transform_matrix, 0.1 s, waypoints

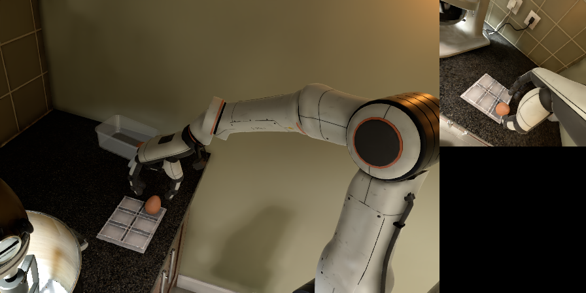R 495 -261 998, 0 0 -100, 100 5 0, 59, tips 21 27 177, 34 107 178, 9 107 178, -14 57 94, -31 56 85. Camera 282 359 1651, 8 -81 -59, -96 -23 17
matrix: -0.051 0.999 0.001 0.495 0.999 0.051 0.004 -0.261 0.004 0.001 -1.000 0.998; gripper: 0.059; thumb: 0.021 0.027 0.177; index: 0.034 0.107 0.178; middle: 0.009 0.107 0.178; ring: -0.014 0.057 0.094; little: -0.031 0.056 0.085

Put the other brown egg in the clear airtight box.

matrix: -0.052 0.999 0.000 0.496 0.999 0.052 -0.005 -0.261 -0.005 -0.001 -1.000 0.970; gripper: 0.058; index: 0.034 0.106 0.177; ring: -0.014 0.056 0.092; little: -0.030 0.056 0.084
